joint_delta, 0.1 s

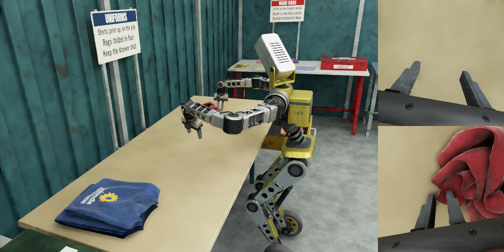R joints 82 48 -87 44 86 -77 -111, 567 -483 834, 10 -6 -99, 95 29 8, 20. L joints 96 69 -90 95 113 -81 -84, 452 297 950, 5 -41 -91, -93 30 -19, 70. Torso joints 350. Base. Camera -182 1711 1620, 40 -84 -37, -91 -41 -5

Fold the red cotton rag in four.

R495494502490502508496497 L500498500498500500500500 B500500500
